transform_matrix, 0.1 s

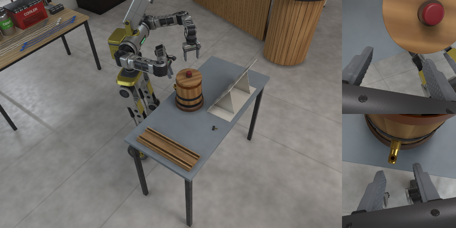R 316 -48 197, 33 -10 -94, 2 -99 12, 41. L 465 -17 349, 1 0 -100, -83 -56 0, 75. Base. Camera 853 -1574 1499, -24 64 -73, 96 29 -6
right matrix: 0.942 0.023 0.335 0.316 0.061 -0.993 -0.103 -0.048 0.330 0.117 -0.937 0.197; gripper: 0.041
left matrix: 0.556 -0.831 0.007 0.465 -0.831 -0.556 -0.004 -0.017 0.007 -0.003 -1.000 0.349; gripper: 0.075
base: 0.000 0.000 0.000

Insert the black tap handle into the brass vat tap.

right matrix: 0.928 0.319 0.190 0.321 0.325 -0.946 -0.002 -0.083 0.179 0.063 -0.982 0.237; gripper: 0.043
left matrix: 0.556 -0.831 0.002 0.462 -0.831 -0.556 -0.002 0.039 0.002 0.000 -1.000 0.357
